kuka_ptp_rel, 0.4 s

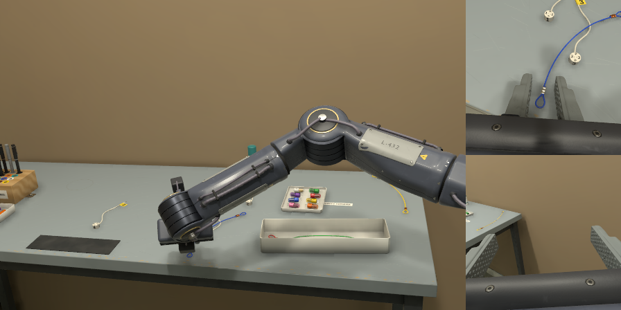R joints 14 18 2 144 106 63 5, 378 -62 216, 54 84 -7, 84 -54 4, 110. L joints 92 58 -58 60 110 86 66, -64 816 38, 56 50 -66, 66 -75 -1, 26. Torso joints 521. Base. Camera -822 68 641, 73 58 -36, 60 -80 -7

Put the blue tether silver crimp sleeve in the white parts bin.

R: PTP_REL {A1 0.00, A2 -0.06, A3 0.01, A4 -0.02, A5 -0.03, A6 -0.03, A7 0.09}
L: PTP_REL {A1 -0.12, A2 2.18, A3 0.37, A4 -0.78, A5 1.39, A6 -1.12, A7 -0.42}
